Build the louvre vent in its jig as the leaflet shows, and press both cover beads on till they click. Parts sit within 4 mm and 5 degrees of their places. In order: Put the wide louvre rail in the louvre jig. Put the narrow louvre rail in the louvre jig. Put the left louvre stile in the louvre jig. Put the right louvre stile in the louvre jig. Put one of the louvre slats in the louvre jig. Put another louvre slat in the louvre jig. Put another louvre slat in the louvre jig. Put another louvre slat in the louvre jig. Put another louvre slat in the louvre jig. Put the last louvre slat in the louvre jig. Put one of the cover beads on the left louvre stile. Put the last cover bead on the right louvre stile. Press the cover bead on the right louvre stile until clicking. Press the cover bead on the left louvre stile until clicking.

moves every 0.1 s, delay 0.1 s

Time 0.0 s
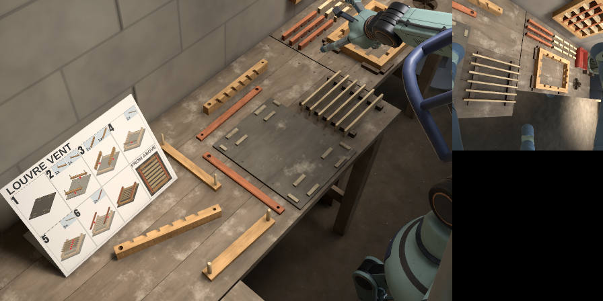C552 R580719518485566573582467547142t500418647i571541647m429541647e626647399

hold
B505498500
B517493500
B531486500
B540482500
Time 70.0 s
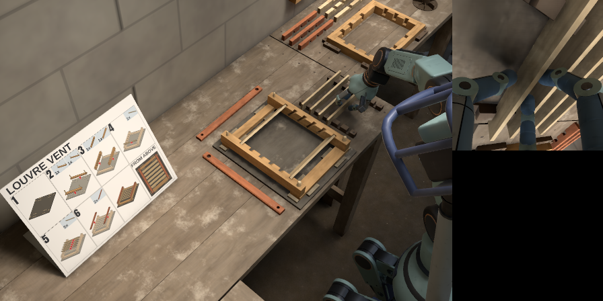C552 R598811541472593525432462563028t500478647i519511647m481511647e627709450

hold
Rt500505500i496497500m505497500
hold
Rt500505500i495497500m505497500
Rt500505500i495498500m505497500
Rt500505500i495498500m505497500
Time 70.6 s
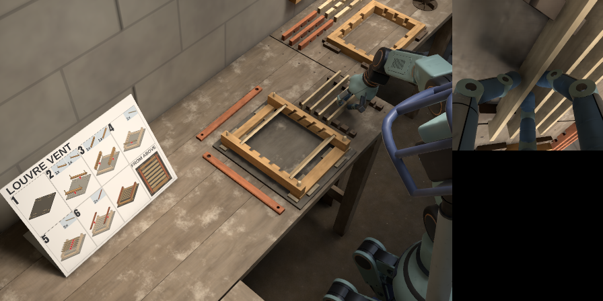C552 R599810541472593525432462563018t500483647i515508647m486508647e627709450

Rt500505500i495497500m505497500
Rt500500499i495497499m506496499
Rt500499499i495496499m506496499
Ri495496499m506496499
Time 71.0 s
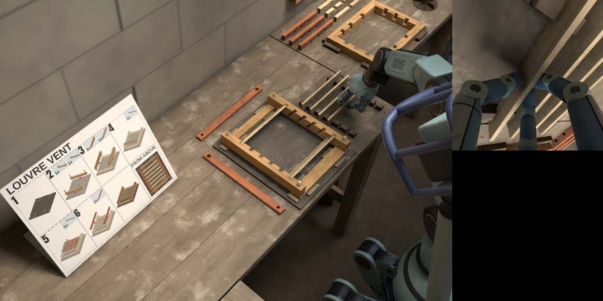C552 R599810541472593525432462563010t500485647i510506647m491506648e627709450

Ri495497500m505496499
Rt500502499i498499499m502498498
Rt500505498i495497496m506496496
R500495500
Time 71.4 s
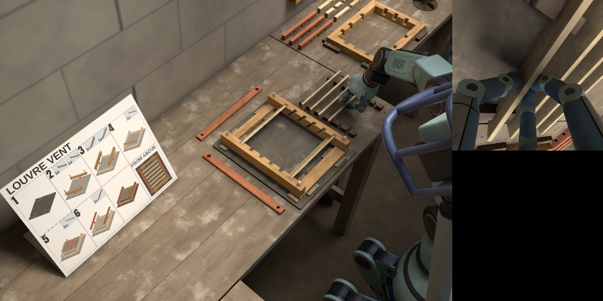C552 R599811541472593525432462563006t500484647i507504647m494504647e627709450

R500485500t500505498
R497472498502500500500
R492461494504500499500
R484458486506501498500
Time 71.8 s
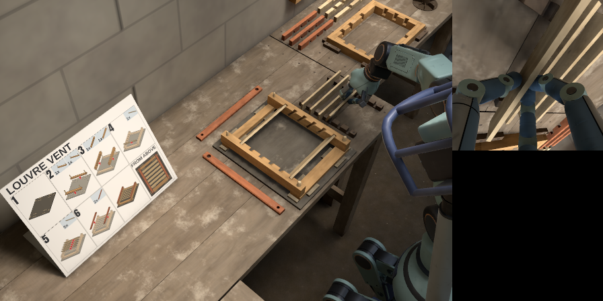C552 R597799540473592528432461562005t500484647i507504646m494504647e628707443

R474463478506501497500
R467472472505501497500
R462481469502501498500
R459488467499500500500
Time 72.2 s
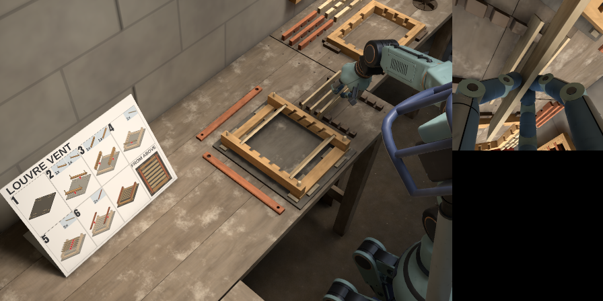C552 R586787530477591535431459560005t500484647i507504646m494504647e630704432

R460494467498499502500
R459498466497499505500
R459500465498498507500
R459503467501498509500
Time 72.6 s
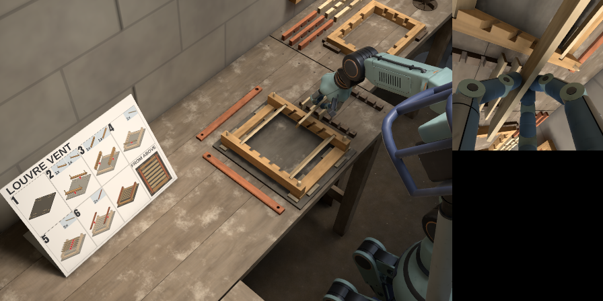C552 R567785515473591533433458561005t500484647i507504646m494504647e633703427

R458505468504499512500
R458511473506499512500
R460517479508499511500
R466520487507499509500
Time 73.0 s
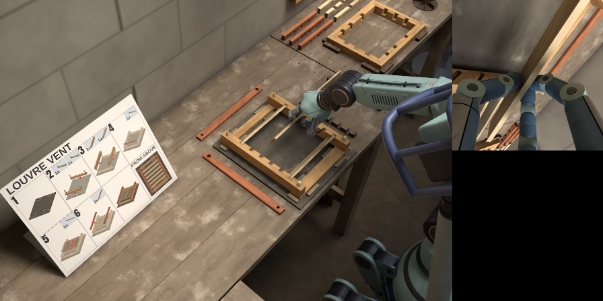C552 R549788503459583539439444556005t500484647i507504646m494504647e636702426

R477519496
R488515502501500502500
R495507502
hold
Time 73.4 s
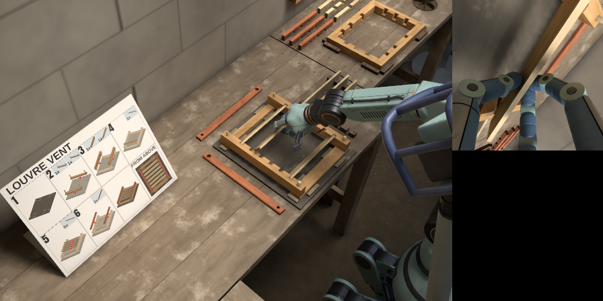C552 R540795501454578543443437553005t500484647i507504646m494504647e632703430

hold
hold
R498502503500500502500
R496505506501500503500
